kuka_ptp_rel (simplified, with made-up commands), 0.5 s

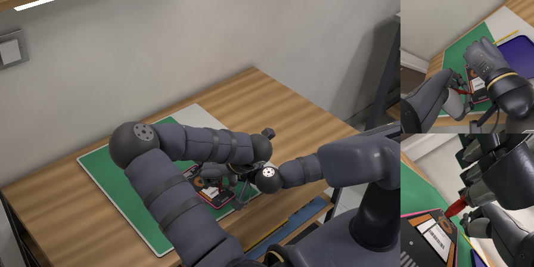R joints 69 24 -96 102 -25 -50 84, 608 68 836, 73 24 -64, 46 51 73, 0, tips 35 65 102, 20 42 63, 5 40 64, -10 38 59, -22 37 55. L joints 114 19 -115 117 77 -88 128, 467 80 860, -6 1 -100, -84 -55 5, 1, tips 19 -34 107, 19 -54 108, 7 -46 62, -10 -43 56, -22 -42 51. Torso joints 564. Base. Camera -283 470 1796, 69 -31 -66, -39 -92 2

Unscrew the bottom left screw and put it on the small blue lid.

L: PTP_REL {A1 0.68, A2 15.57, A3 -2.66, A4 6.36, A5 -12.14, A6 29.41, A7 -50.36}
L: GRIP(0.0)
